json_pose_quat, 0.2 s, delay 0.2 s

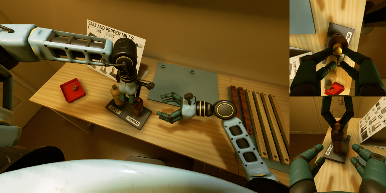R 360 -39 158, 12 92 -38, 99 -13 0, 65, tips 19 -41 131, 19 41 131, -19 40 131, -19 -41 131. L 379 98 179, 0 0 -100, -98 18 0, 19, tips 19 17 131, 19 -18 131, -19 -11 129, -19 13 129. Base. Camera 122 9 607, 53 7 -84, 13 -99 0
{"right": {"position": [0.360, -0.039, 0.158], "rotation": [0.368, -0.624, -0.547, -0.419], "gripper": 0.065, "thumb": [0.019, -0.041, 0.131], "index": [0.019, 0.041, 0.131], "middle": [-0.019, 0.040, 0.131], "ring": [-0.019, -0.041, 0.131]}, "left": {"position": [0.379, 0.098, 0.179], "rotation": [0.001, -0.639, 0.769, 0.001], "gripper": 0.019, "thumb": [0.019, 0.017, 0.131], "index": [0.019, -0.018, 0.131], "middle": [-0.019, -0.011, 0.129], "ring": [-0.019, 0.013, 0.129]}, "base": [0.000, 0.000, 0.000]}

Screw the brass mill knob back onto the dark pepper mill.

{"right": {"gripper": 0.066, "middle": [-0.019, 0.041, 0.131]}, "left": {"position": [0.392, 0.087, 0.179], "rotation": [0.001, -0.228, 0.974, 0.000], "gripper": 0.004, "thumb": [0.019, 0.015, 0.130], "index": [0.019, -0.015, 0.130], "ring": [-0.019, 0.014, 0.129]}}
